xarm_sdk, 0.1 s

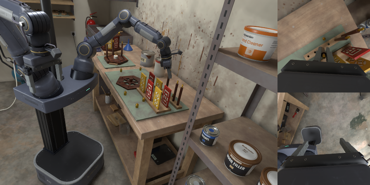R 330 -331 1187, 0 0 -100, 0 -100 0, 110. L 633 351 1049, 33 9 -94, 28 -96 0, 15. Base. Camera 896 -730 1546, -35 79 -51, 89 45 10
right.set_servo_cartesian([330.0, -330.7, 1186.9, -180.0, 0.1, -0.1])
right.set_gripper_position(850)
left.set_servo_cartesian([632.9, 350.8, 1048.6, 179.9, -20.2, 16.2])
left.set_gripper_position(113)
base.move(0.0, 0.0, 0.0)

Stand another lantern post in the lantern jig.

right.set_servo_cartesian([330.1, -330.6, 1187.0, -180.0, 0.0, -0.1])
left.set_servo_cartesian([585.6, 382.8, 1051.1, 179.9, -20.2, 22.6])
left.set_gripper_position(0)
